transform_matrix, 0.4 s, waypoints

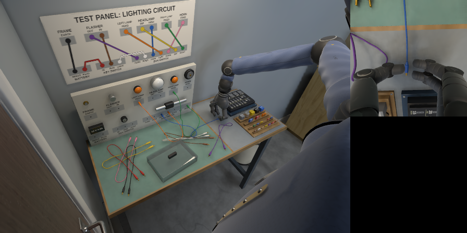R 686 -596 24, 1 0 -100, 97 -24 1, 15, tips 0 -19 158, 15 18 160, -15 18 160. Base. Camera 110 247 912, 57 -47 -68, -62 -79 3
matrix: 0.241 0.970 0.006 0.686 0.970 -0.241 0.002 -0.596 0.003 0.005 -1.000 0.024; gripper: 0.015; thumb: 0.000 -0.019 0.158; index: 0.015 0.018 0.160; middle: -0.015 0.018 0.160
base: 0.000 0.000 0.000

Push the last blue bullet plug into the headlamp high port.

matrix: 0.240 0.971 0.006 0.687 0.971 -0.240 0.002 -0.595 0.003 0.005 -1.000 0.024
